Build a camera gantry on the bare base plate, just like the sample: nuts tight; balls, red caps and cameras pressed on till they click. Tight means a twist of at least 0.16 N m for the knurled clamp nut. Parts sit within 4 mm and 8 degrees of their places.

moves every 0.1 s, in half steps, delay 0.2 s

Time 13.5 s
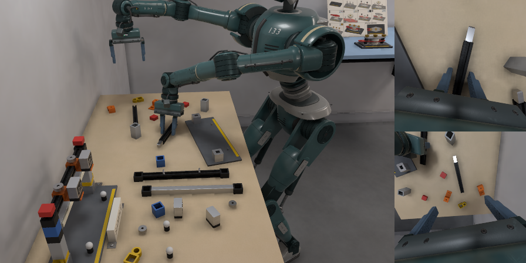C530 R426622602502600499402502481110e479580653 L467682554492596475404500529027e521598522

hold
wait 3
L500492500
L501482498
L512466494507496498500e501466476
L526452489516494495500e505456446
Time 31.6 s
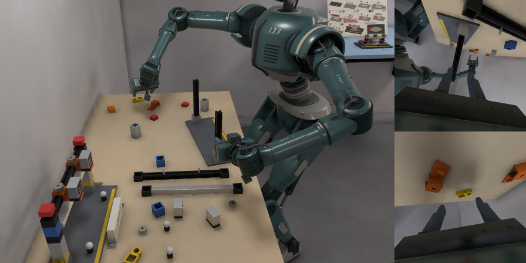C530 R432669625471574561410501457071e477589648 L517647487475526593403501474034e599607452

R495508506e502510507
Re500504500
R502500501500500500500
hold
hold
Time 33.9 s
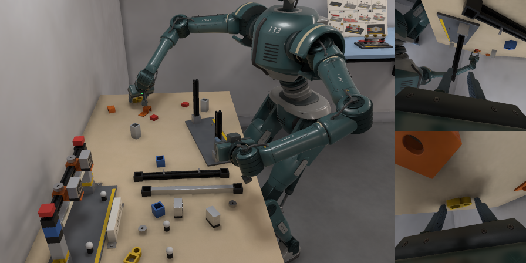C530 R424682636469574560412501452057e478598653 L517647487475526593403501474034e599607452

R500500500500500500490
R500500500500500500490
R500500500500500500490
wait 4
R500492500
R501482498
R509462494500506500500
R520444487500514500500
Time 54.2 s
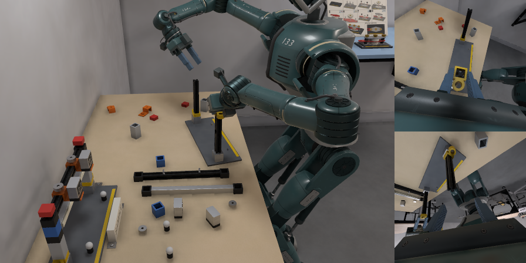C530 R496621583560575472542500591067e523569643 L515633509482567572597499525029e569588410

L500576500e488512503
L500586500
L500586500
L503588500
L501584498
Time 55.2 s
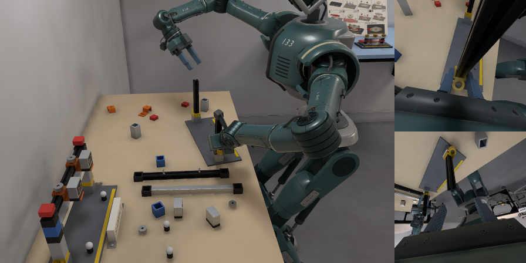C530 R496621583560575472542500591067e523569643 L516669509482567572597499525029e561598413

hold
hold
L500500500
hold
hold
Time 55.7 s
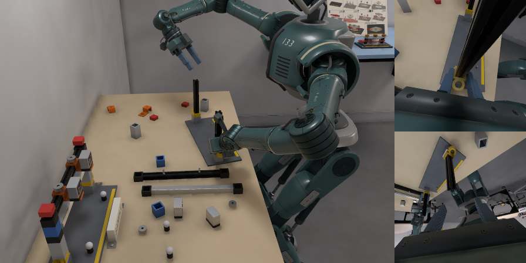C530 R496621583560575472542500591067e523569643 L516671509482567572597499525029e560599413

hold
R498512513 L500500500500500500515
R497526530500500500481
R495548554
R492568574
R491586586500498500500
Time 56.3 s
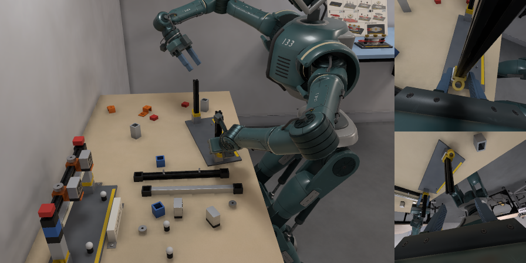C530 R496624587560575472542500591061e524572646 L516671509482567572597499525044e560599413

R492594588
R495602578
R500602564e498542509
R506590542e496530502 L500494493
R512570524e498528503 L505488484
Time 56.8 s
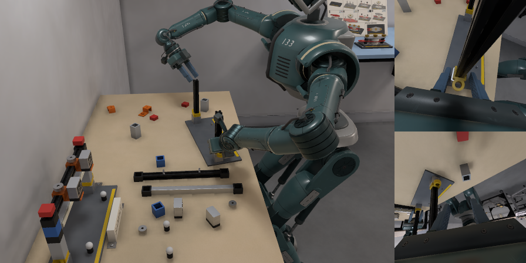C530 R494649609560575472541501591048e526584651 L516671509482567572597499525044e560599413

R514544508e504516505 L507474468
R510524500 L501462456
R505508496 L482460447
L456462445
L429466462
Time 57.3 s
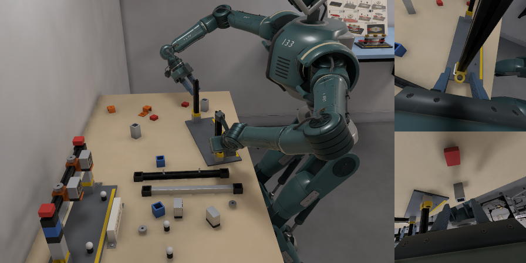C530 R496663613560575472542501591048e526588652 L516664501481567572597499525044e571597409

R500500500 L408470487
L396470523e410490531
L394470549
L400472561
L413474560
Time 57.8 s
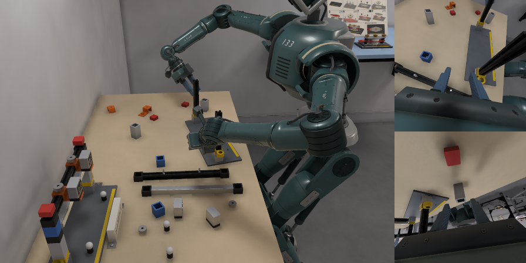C530 R497663613560575472542500591048e527587652 L493656498482567572597499525044e555595415

L437480545
L459488529
L480496513
hold
L500500500
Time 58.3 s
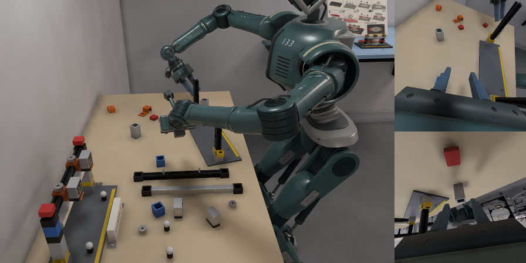C530 R497663613560575472542500591048e526587652 L476651510482567572597499525044e541594424

hold
R500502500
R507508498
R515516494498502499500e506518509
R523526489e514526515
R530536487501504498500
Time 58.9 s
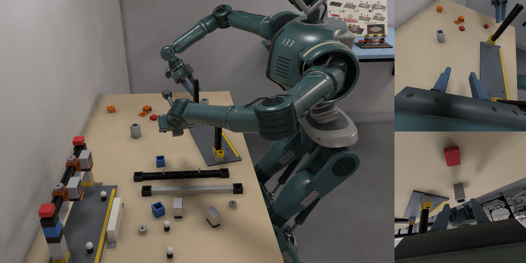C530 R498664612560575472542501591048e527589653 L475651510482567572597500525044e541594424

R528536486
R523528489
R518520493
R511512496
R504506498
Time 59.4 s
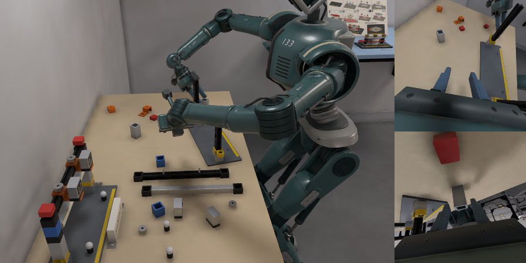C530 R504672609560575471543500590048e529593655 L475651510482567572597500525044e541594424

hold
hold
R500500500500500500460
R500500500500500500460
R500500500500500500460
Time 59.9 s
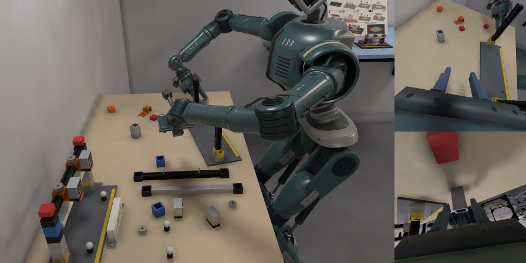C530 R505673609560575471544500590048e529593655 L475651510482567572597500525044e541594424

R500500500500500500462
hold
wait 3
R500492500
R498480499
R490460497500504500500
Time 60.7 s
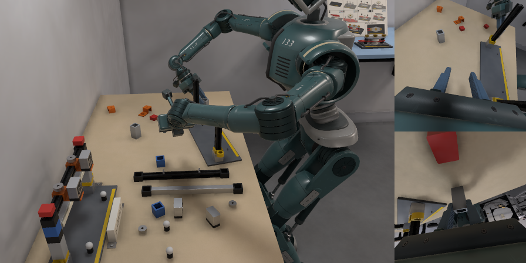C530 R505673609560575471544500590029e529593655 L475651510482567572597500525044e541594424

R479442495500508500500
R466424489500514500500
R452410484500520500500
R446400472498528499500
R449394462498534499500e496462492
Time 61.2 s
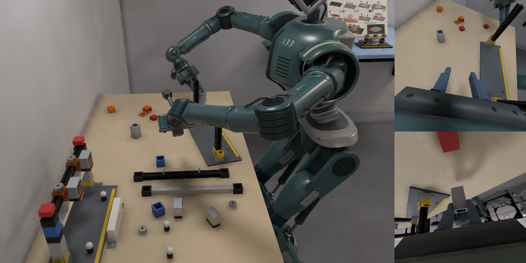C530 R499658607557575466551500586029e530587656 L475651510482567572597500525044e541594424

R460392450500540500500e508454499
R471392441500546500500
R485396436500550500500
R494404434499552502500
R513428435497548500500
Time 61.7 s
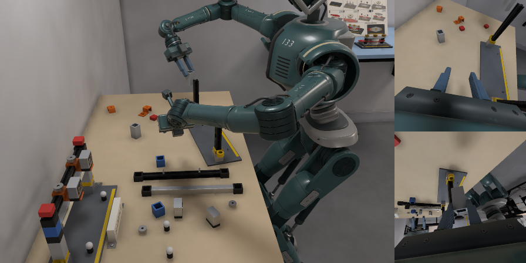C530 R488630595542575449578499562029e533576656 L475651510482567572597499525044e541595424

R530454440498542499500
R535484453498530499500
R531506465498520499500
R517518483500510500500
R506518495500504500500
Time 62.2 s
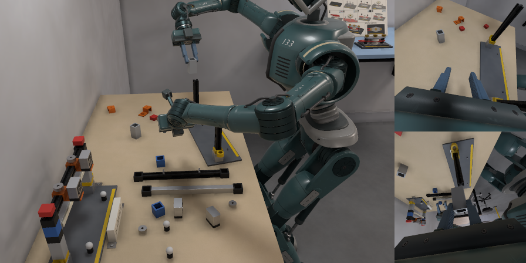C530 R494616579520575437595500530029e542573662 L476651510482567572597500525044e541595424

hold
R502504501
hold
hold
hold
